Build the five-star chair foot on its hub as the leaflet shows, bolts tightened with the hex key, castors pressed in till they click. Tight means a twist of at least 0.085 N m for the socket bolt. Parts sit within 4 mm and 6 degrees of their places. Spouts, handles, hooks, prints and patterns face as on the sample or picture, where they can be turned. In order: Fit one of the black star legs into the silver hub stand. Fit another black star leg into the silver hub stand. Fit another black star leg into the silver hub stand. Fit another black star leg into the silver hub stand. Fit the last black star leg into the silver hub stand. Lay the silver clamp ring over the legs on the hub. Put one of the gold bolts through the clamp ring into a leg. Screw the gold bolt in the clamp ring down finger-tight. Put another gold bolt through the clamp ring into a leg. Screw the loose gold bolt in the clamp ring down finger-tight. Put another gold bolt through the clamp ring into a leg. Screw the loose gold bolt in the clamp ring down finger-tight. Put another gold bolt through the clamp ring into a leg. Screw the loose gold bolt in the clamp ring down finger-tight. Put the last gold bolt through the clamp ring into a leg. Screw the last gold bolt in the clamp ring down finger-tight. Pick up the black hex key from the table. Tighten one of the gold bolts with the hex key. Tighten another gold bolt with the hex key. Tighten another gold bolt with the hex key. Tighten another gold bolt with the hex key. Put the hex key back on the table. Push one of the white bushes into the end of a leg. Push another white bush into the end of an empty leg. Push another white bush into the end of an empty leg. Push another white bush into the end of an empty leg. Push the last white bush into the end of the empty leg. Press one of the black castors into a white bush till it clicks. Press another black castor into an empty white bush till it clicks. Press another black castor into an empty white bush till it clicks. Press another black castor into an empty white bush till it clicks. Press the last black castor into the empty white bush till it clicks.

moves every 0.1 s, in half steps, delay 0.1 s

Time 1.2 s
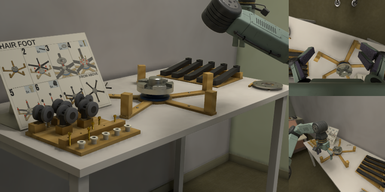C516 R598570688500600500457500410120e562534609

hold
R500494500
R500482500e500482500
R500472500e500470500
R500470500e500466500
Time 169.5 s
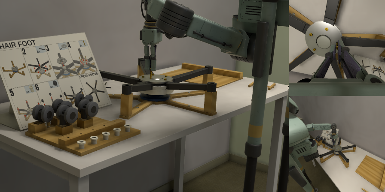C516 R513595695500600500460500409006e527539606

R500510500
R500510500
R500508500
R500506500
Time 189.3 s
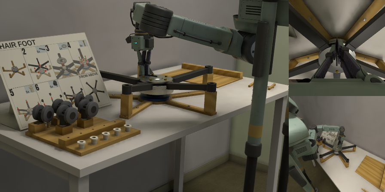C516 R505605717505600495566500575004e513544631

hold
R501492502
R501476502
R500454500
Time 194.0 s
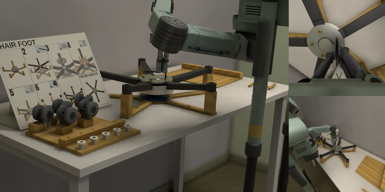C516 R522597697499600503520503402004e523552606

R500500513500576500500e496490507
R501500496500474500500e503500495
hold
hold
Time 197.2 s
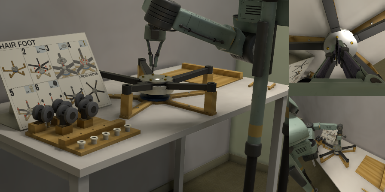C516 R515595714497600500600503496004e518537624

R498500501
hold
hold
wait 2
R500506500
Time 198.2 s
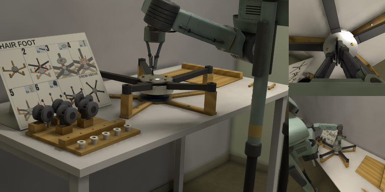C516 R515596714498600500600502497004e518538624

R500506500
hold
hold
R496500501500518500500
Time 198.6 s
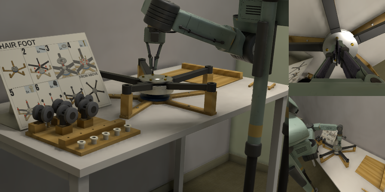C516 R515597714498600500600502497004e518538624

R494500502500538500500
R490500503500556500500
R489500503500566500500
R489500505500574500500
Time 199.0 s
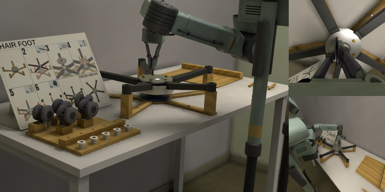C516 R514597714498600500595502468004e517540624

R490500507500572500500
R504500499500478500500
R507500496
hold
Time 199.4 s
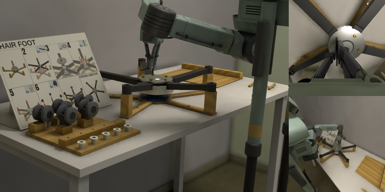C516 R513597715498600500590501457004e515543625

hold
hold
R498500501500510500500
R497500503500522500500
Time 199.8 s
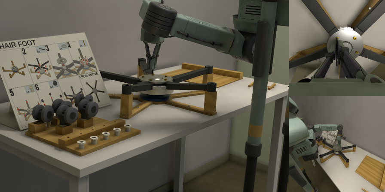C516 R513597715498600500591501458004e516542624

R495500504502528499500
R497500503502528499500
hold
R499500502500508500500
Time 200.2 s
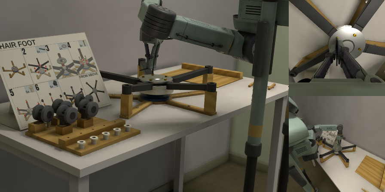C516 R512597715499600501582501443004e515544625

hold
hold
R502500499502494501500
R502498499501486502500
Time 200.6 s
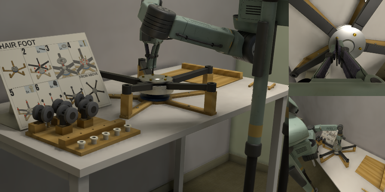C516 R512597715499600500581501442004e515544625

R502490499500488500500
R501482496500490500500
R501486475502478499500
R502494449500460500500
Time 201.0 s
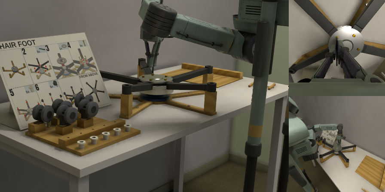C516 R513595713498600501588502452004e517542623

R503498426500442500500
R504500415500432500500
R503502420499434498500
R501502435499446498500
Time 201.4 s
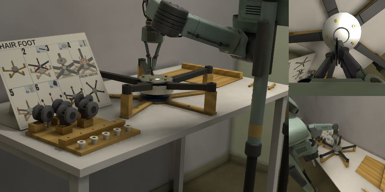C516 R513595697498600501600502494004e526540608

R501500454498462499500
R502500472498476501500
R500500487
R499500496500496500500
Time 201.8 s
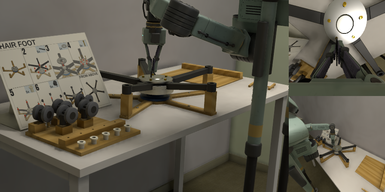C516 R514595691498600500599502513004e530538602

hold
hold
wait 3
R500506500
R500510500498498501500
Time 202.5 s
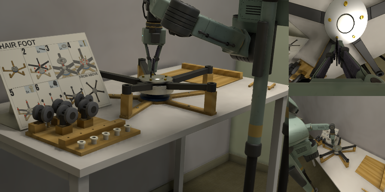C516 R513595691498600500599502514004e530538602

R500512500
R500510500
hold
hold
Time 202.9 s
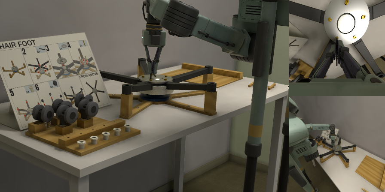C516 R513597691498600499599502515004e530539602

hold
R498502499500518500500
R496502499502538499500
R492502500502556499500
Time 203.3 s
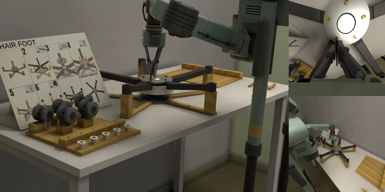C516 R513597690498600499600502507004e530541602

R488502502500568500500
R489500503500576500500
R489500505500576500500
R489500505501576502500
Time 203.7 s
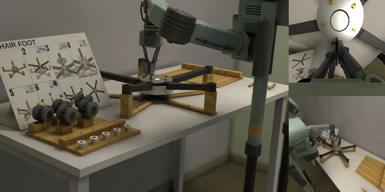C516 R511597691498600501592502461004e527547602

R490500507501576502500
R490502509500576500500
R493500511500576500500
R495500510500576500500
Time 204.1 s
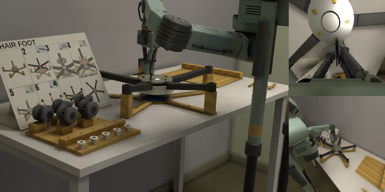C516 R509597692498600501564502423004e525551603

R495500512502574499500e497494505
R502500499500494500500e501498498
hold
hold
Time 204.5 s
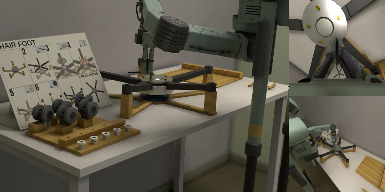C516 R508597693499600501535502406004e524552605

R500500500
hold
hold
R500500500500510500500
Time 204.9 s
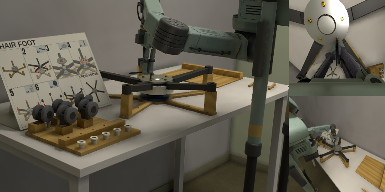C516 R508597693498600501544502410004e524553605

R499500502500522500500e501496498
R499500504499532498500e504480499
R499500504499532498500
R499500502500524500500e501492502
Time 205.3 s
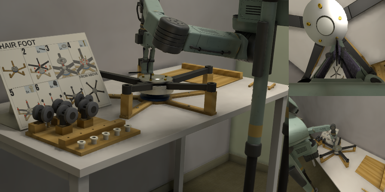C516 R508597694499600502532502405004e524551605

hold
R500500500
hold
hold
R501498498500496500500
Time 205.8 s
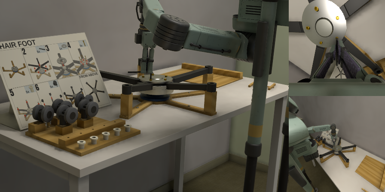C516 R508597694499600502523502403004e524550605

R501498498500488500500
R501490498500488500500
R502482499499492498500
R510484505499480498500
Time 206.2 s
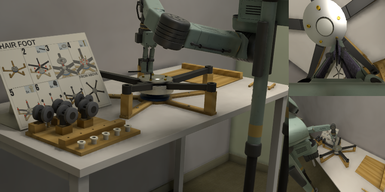C516 R508596694499600502529502404004e525549605

R518494511500460500500
R527498519501436502500
R534500523500418500500
R542500527500406500500
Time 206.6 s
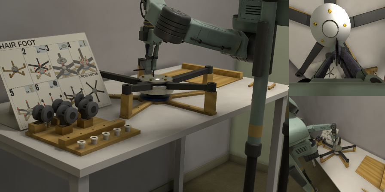C516 R513594697498600501566502425004e525542607

R544500529500400500500
R545500530502396499500e495470526
R545500530502394499500e481502529
R544500529502398499500e482502530
